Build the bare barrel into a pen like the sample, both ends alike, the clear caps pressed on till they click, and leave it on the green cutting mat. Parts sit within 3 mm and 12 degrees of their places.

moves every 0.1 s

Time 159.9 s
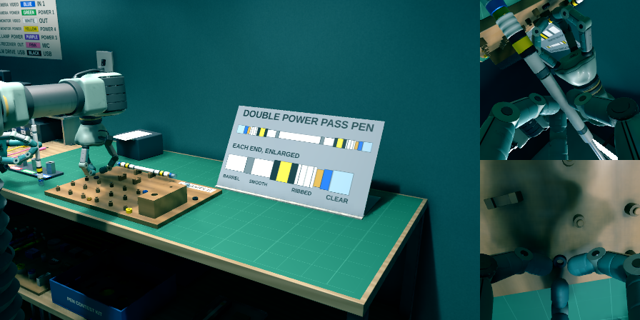C517 R394609563499600500404500472017t500483633i515508632m485508633e424541500 L356585555600499502498500600005t500516647i505494643m494494643e236551550

R501510499
R500506498
hold
hold
hold
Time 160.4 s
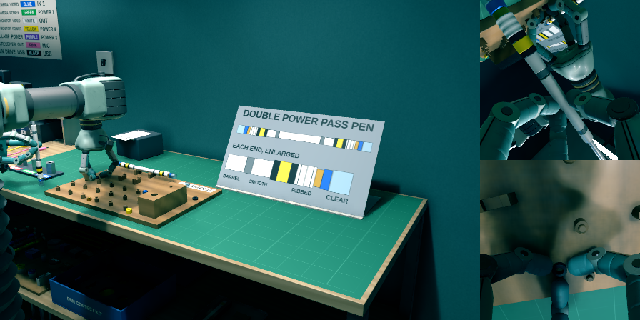C517 R394611563499600500404500472017t500483633i515508632m485508633e424543500 L356585555600499502498500600005t500516647i505494643m494494643e236551550

R501499499
hold
Rt500505500i496498500m504498500
hold
Rt500505500i496498500m504498500
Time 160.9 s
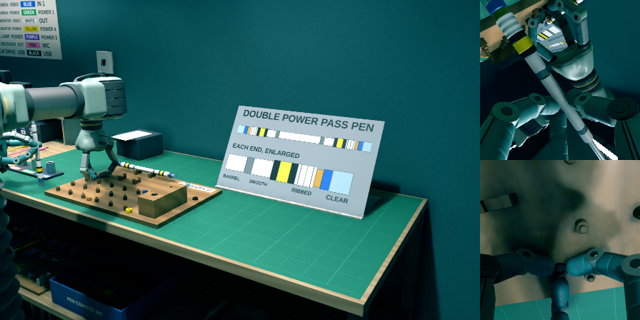C517 R394612563499600501404500472012t500486633i512507633m487507633e424543500 L356585555600499502498500600005t500516647i505494643m494494643e236551550

Rt500501499i498499499m502499499
Rt500502498i496498497m504498497
hold
Rt500503498i496497497m505497497
Rm504497498
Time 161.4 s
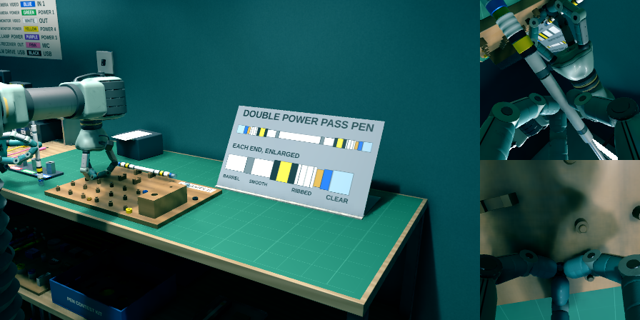C517 R394611563499600501404500472009t500488632i511506632m489507632e424543500 L356585555600499502498500600005t500516647i505494643m494494643e236551550

hold
hold
Rm503498498
hold
R500496499
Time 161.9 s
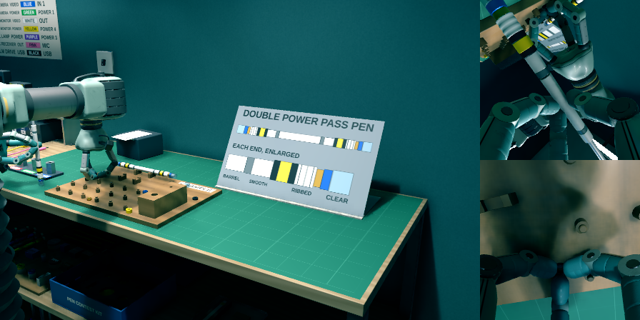C517 R394611563499600501404500472008t500488632i511506632m490506632e424543500 L356585555600499502498500600005t500516647i505494643m494494643e236551550

R500490498
R500481498
R499470498
R496459498500503500500
R490448497500507500500
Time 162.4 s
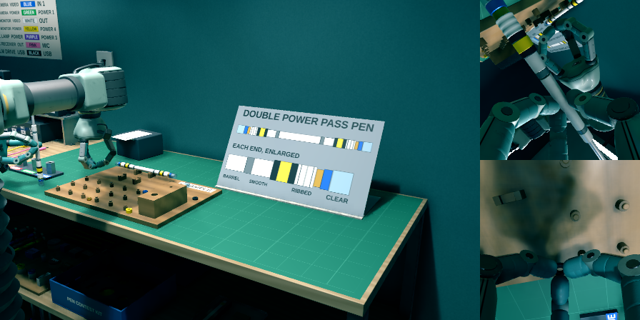C517 R393601563499600501404500474008t500488632i511506632m490506632e425537499 L356585555600499502498500600005t500516647i505494643m494494643e236551550

R484441496500511500500
R479438494500514500500
R477438494500516500500
R476439494500517500500
R476439494500518500500
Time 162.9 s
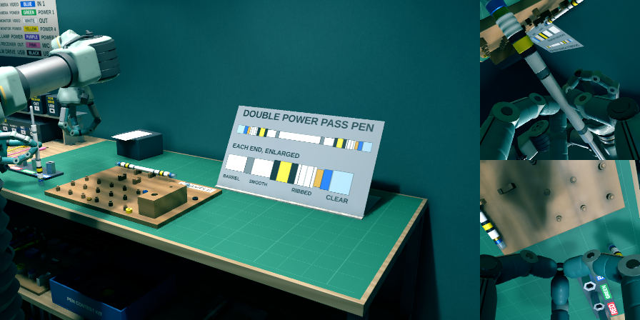C517 R385577562500600501400500494008t500488632i511506632m490506632e421522500 L356585555600499502498500600005t500516647i505494643m494494643e236551550

R476439494499518500500
R472441493499518501500
R465446492500517501500
R458457490500517501500
R453470490500517500500
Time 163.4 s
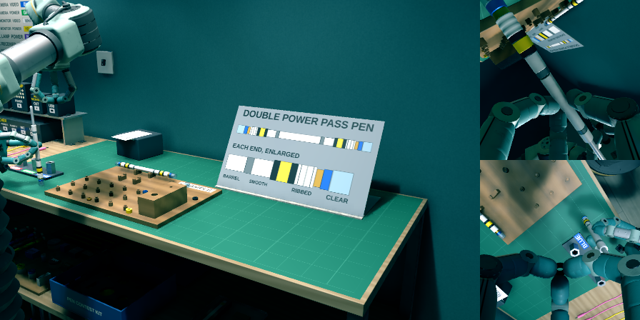C517 R371555559499600501402499519008t500488632i511506632m490506632e412508501 L356585555600499502498500600005t500516647i505494643m494494643e236551550

R453484490500517500500
R459494491500516500500
R470499493500512500500
hold
hold
